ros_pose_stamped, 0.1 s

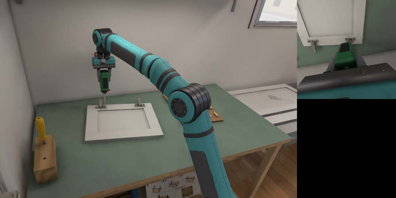R 880 241 1022, 1 0 -100, 8 100 0, 42. Base. Camera -115 524 1512, 75 -43 -50, -45 -89 8
pose: {position: {x: 0.8804, y: 0.2413, z: 1.0217}, orientation: {x: 0.040, y: 0.999, z: 0.001, w: 0.005}}
gripper: {position: 0.0418}
base: {forward: 0.0000, left: 0.0000, turn_left: 0.000}

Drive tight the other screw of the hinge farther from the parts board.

pose: {position: {x: 0.8806, y: 0.2415, z: 1.0151}, orientation: {x: 0.041, y: 0.999, z: 0.000, w: 0.000}}
gripper: {position: 0.0318}
base: {forward: -0.0001, left: -0.0001, turn_left: 0.000}
